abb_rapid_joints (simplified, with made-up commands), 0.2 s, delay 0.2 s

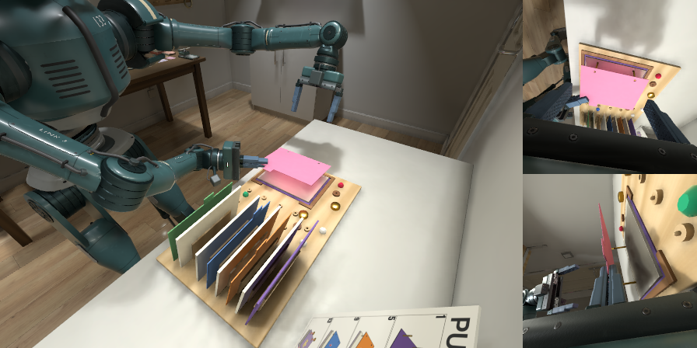R joints 56 -10 -119 78 -30 -84 19, 443 176 78, 94 33 -7, -3 -12 -99, 1. L joints 75 46 -65 62 97 -98 90, 545 317 192, -11 -36 -92, 96 -28 -1, 110. Torso joints 387. Base. Camera 664 -380 522, -30 72 -63, 93 37 -2
T_ROB_R: MoveAbsJ [56.3,-10.1,-118.7,78.5,-29.7,-83.8,18.7], v10, fine, tool0;
T_ROB_R: g_MoveTo 1.1;
T_ROB_L: MoveAbsJ [74.9,46.2,-64.9,62.2,96.7,-98.3,89.9], v10, fine, tool0;
T_ROB_L: g_MoveTo 110.0;
Set_torso [387.3];
Set_base [0.0,0.0,0.0];

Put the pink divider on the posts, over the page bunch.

T_ROB_R: MoveAbsJ [55.5,-10.7,-119.1,76.6,-28.2,-82.6,16.4], v50, fine, tool0;
T_ROB_R: g_MoveTo 0.5;
Set_base [-0.1,0.0,0.0];
